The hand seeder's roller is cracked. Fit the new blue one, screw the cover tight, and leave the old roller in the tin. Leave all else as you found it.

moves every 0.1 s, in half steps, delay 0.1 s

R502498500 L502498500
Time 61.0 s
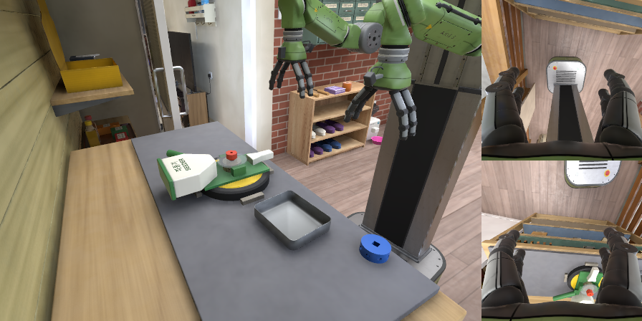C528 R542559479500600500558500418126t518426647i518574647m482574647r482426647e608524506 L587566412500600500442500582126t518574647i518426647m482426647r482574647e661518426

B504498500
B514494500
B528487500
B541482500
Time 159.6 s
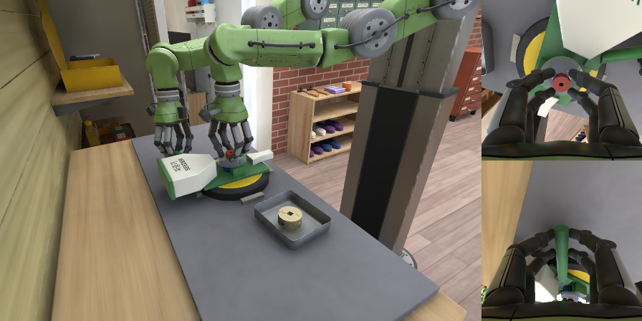C528 R453590425503598480549516586017t518484646i518516646m482516646r482484646e518509472 L494581408500600500417500556019t518517646i518482647m482482647r482518647e571514415

L506498501500380500500
L504496501500380500500
L504496499500382500500
L504498499500380500500
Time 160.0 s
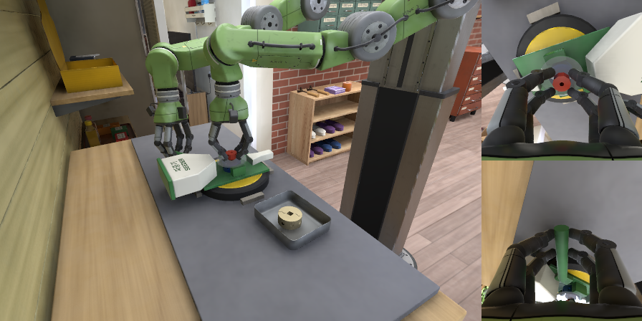C528 R453590425503598480549516586017t518484646i518516646m482516646r482484646e518509472 L494581409500600500403500474019t518517646i518482647m482482647r482518647e571516415

L506498500500380500500
L504498501500380500500
L504498501502380500500
L504498499502380500500
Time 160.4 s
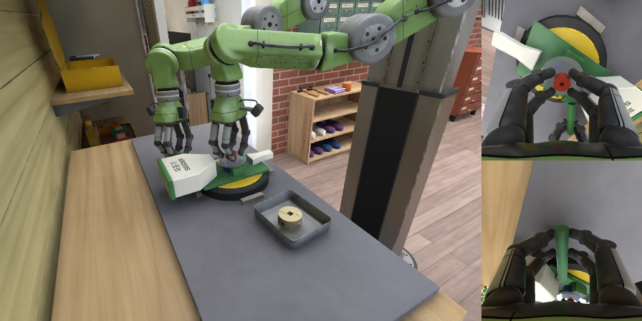C528 R453590425503598480549516586017t518484646i518516646m482516646r482484646e518509472 L494581408500600500455500411019t518517646i518482647m482482647r482518647e571517415

L504496499500380500500
L504496499500380500500
L504498501500380500500
L504498499500380500500
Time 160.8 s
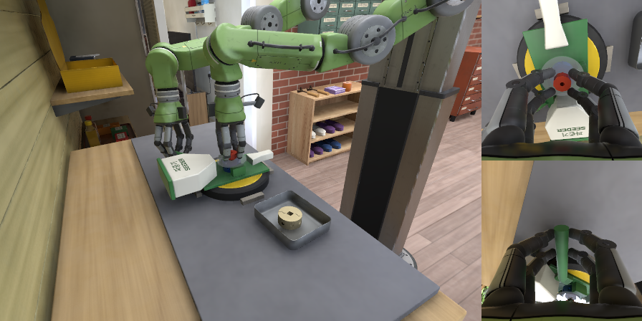C528 R453590425503598480549516586017t518484646i518516646m482517646r482484646e518509472 L494581408500600500528500404019t518517646i518482647m482482647r482518647e571517415

L504496499500388500500
L504498499500428500500
L504498499500470500500
hold
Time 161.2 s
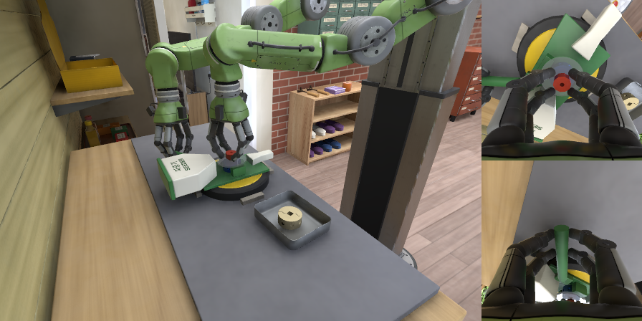C528 R453590425503598480549516586017t518484646i518516646m482516646r482484646e519509472 L494581408500600500590500456019t518517646i518482647m482482647r482518647e571518415

hold
Lt500498500i500503500m500503500r500497500
Lt500496500i500505500m500505500r500495500
L506500501t500496500i500505500r500495500
Lt500496500i500505500m500505500r500495500
